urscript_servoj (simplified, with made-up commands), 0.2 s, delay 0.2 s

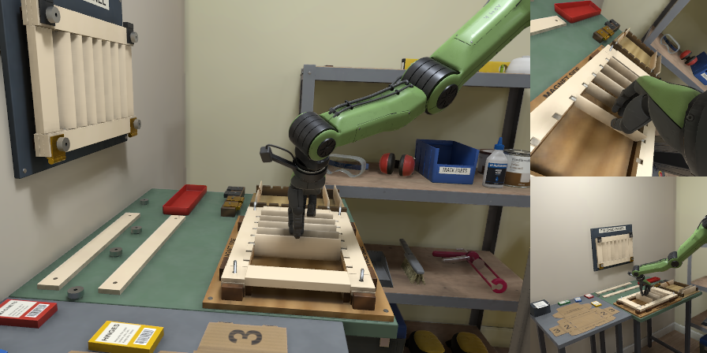R joints 30 29 42 -94 126, 434 -503 68, 10 6 -99, -82 -57 -11, 12, tips 15 33 124, 24 60 125, 7 61 125, -10 40 66. Torso joints 898. Base. Camera 1094 -77 364, -77 -60 -23, -62 78 4
servoj([0.5270, 0.4987, 0.7257, -1.6385, 2.1974])
rq_move(223)
set_thumb([0.015, 0.033, 0.124])
set_index([0.024, 0.060, 0.125])
set_middle([0.007, 0.061, 0.125])
set_ring([-0.010, 0.040, 0.066])
set_torso([0.898])
set_base([0.000, 0.000, 0.0000])

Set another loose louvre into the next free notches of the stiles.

servoj([0.5248, 0.4970, 0.7271, -1.6375, 2.1986])
rq_move(224)
set_index([0.024, 0.061, 0.125])
set_ring([-0.010, 0.041, 0.066])
set_torso([0.927])
set_base([0.000, 0.000, 0.0003])
